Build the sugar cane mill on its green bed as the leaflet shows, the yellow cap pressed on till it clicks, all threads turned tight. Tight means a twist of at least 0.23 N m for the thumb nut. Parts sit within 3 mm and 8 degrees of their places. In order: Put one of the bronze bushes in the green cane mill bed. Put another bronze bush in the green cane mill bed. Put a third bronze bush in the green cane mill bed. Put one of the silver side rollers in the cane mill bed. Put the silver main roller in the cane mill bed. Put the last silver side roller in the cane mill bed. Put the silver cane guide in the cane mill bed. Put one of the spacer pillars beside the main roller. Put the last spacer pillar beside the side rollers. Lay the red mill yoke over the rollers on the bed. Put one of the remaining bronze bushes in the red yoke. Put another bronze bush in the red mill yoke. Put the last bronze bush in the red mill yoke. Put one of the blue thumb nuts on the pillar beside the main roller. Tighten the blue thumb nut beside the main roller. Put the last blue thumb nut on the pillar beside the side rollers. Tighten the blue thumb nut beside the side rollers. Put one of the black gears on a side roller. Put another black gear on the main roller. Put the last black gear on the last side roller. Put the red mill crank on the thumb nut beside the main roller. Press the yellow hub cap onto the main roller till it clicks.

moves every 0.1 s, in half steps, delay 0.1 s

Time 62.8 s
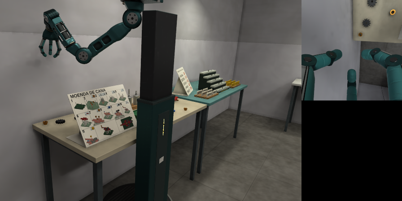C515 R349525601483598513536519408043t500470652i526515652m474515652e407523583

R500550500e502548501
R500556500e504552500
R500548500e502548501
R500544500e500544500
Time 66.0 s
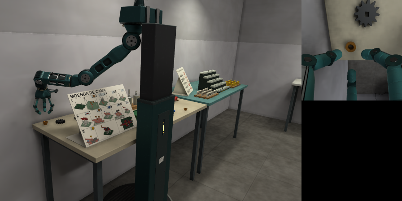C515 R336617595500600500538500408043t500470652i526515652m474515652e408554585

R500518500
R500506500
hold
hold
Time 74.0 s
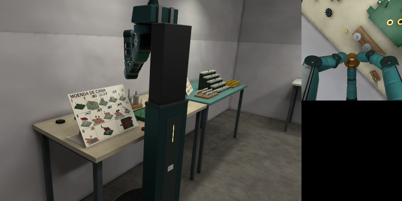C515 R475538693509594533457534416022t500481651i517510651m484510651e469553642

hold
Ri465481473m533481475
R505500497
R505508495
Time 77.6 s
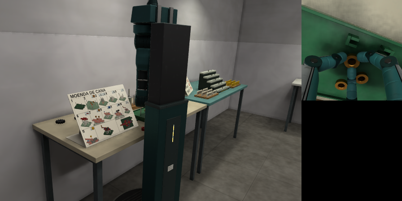C515 R513628658501600500426500432022t500481651i517510651m483510651e493585582

hold
Rt500522488i472485482m526486484
R500500500t500508497i490494496m510495496
Rt500499500i500500501m500500501
R500498500t500499500i501500500m499500500
R500486500t500499499i501501499m499501499
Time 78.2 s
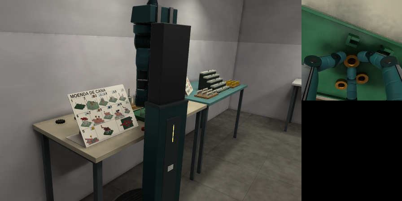C515 R513628658501600500426501432025t500479652i518511652m482510652e493585582

R500472500t500499499i501501499m499501499
R500462502t500495500i505503500m495503500
R500458500t500487501i511507501m488507501
R498460500t500483501i515509501m485509501
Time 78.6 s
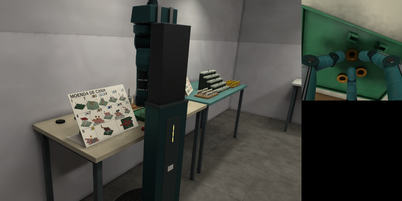C515 R513622658501600500426501432034t500475651i522513651m479512651e493585583

R500466500t500481501i516509501m483510501
R500480500t500485500i514508500m486508500
Rt500490500
Rm495503500
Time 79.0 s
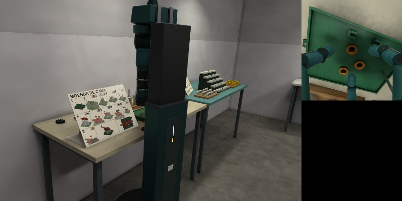C515 R513616658501600500426501432076t500453652i540523652m460523652e493584585

R500500500
hold
R500492500e500492500
R500480500e500478500
R500464500e500464500
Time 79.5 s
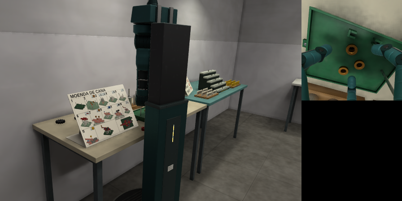C515 R513615658501600500426501432083t500450652i543525652m457525653e494584586

R500452500e500458502
R500446500e501456504
R500450500e501456504
R500456500e500458500
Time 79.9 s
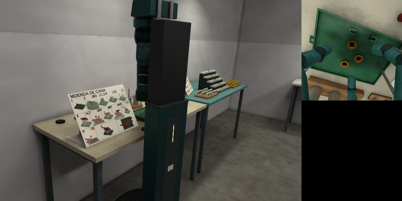C515 R513607658501600500426501432083t500450652i543525652m457525653e494576586

R500460500e500458500
R500458500e500458500
R500458500e500458500
R500460500e500458500
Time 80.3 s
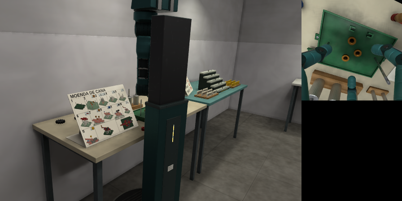C515 R513596658501600500426501432083t500450652i543525652m457525653e494567586

R500460500e500458500
R500462500e500458498
R500472500e499460494
R500486500e499476496
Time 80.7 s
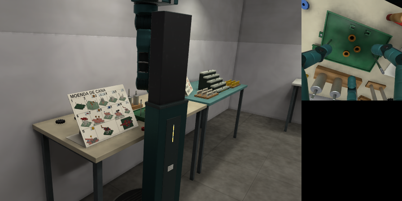C515 R513588658501600500426501432083t500450652i543525652m457525653e494558586

hold
hold
hold
hold
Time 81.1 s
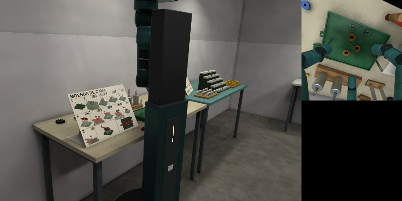C515 R513586658501600500426501432083t500450652i543525652m457525653e494555586

R487500503500502500500
R469502509500506500500
R449504515500510500500
R432506521500512500500
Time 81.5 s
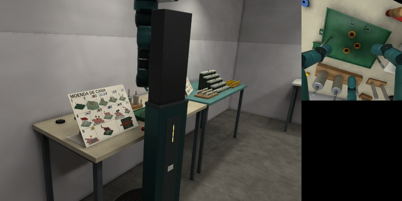C515 R509586659501600500424501435083t500450652i543525652m457525653e493555586

R411508529500514502500
R398510532500516502500
R394510533500518502500
R392510533500518502500
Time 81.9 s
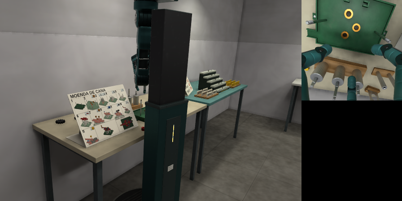C515 R490588665500600500418501443083t500450652i543525652m457525653e490554593

R393512535500518500500
R394514533500518500500
R394516533500518502500
R398518532500518502500
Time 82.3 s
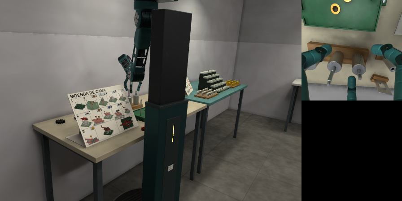C515 R470591671501600500411501454083t500450652i543525652m457525653e481550605

R407524530500516502500
R423530523500514502500
R452532514
R480528506
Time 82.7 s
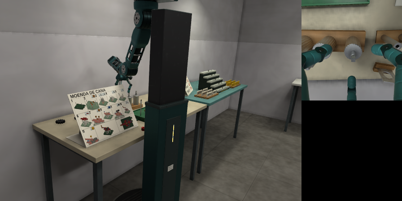C515 R449597678501600500406500465083t500450652i543525652m457525653e469543616

R496516501502502502500
R500504500
R502500498500500500500
hold
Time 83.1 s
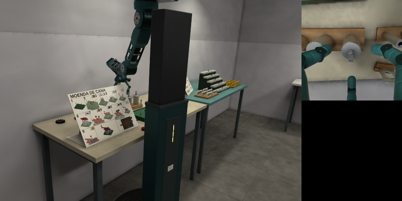C515 R447600678500600500406500466083t500450652i543525652m457525653e468542617

R500502500t500503500i498499500m502499500
R500510500t500508500i493496500m507496500
R502520500t500512500i490494500m510494500
R502532500t500512500i490494500m510494500
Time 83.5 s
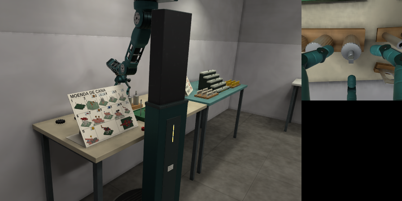C515 R447601678500600500406500466073t500455652i539523652m461523653e468542617

R500540500t500512500i490494500m511494500
R500538500t500512500i490494500m511494500
R500530500500498500500t500503499i496497499m505497499
R500522500t500510497i487493496m513493495
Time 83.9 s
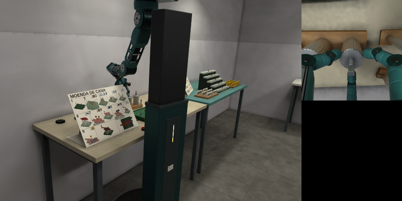C515 R448609678500600500406500466046t500469653i527516652m473516653e467542618

R500518498
Rt500511497i488493496m512493496
Rt500512496i487492495m512493495
Ri486492495m514492495
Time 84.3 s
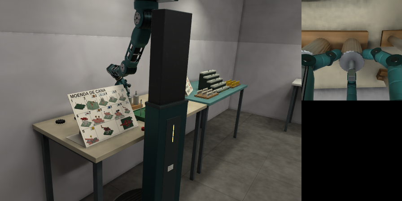C515 R448611678500600500406500465044t500470652i527515652m474515651e467541618

Rt500513495i485491494m515491494
Rt500514495i484490494m516491494
Rt500515495i483489493m517490493
Rt500516495i482489493m518489493
Rt500517494i481488492m519489492
Ri480488491m520488491
Rt500518493i479487490m520487491
R500500500t500519492i478486489m521487490
R500490500t500520492i477486489m522486489
R500470498t500521492i476485489m523486489
R502446498500496500500t500522491i475484487m524485488
R519424496502486500500i474484486m525484487
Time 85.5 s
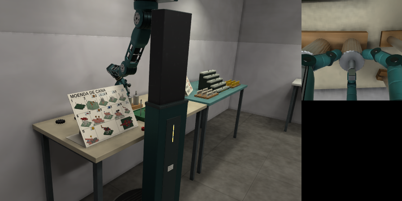C515 R448611678500600499406500465043t500470652i526515652m474515652e468542617

R542412485502478500500t500523490i473483485m526484486
R569432475500480500500t500524489i472482484m527483485
R586456475500484500500t500525489i471482484m528483485
R595480473500486500500t500526488i471481482m529482483
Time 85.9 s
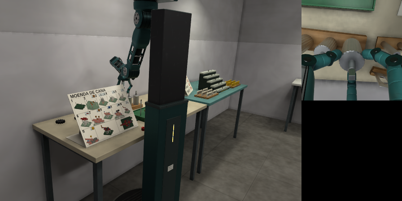C515 R456595675500600500411500454043t500470652i526515652m474515652e474547611

R593490472502486500500i470481482m530482483
R593498470500488498500t500527487i469480481m530481482
R594500468500490498500t500528487i468480480m531480481
R593500470500490500500t500529486i467479479m532480480
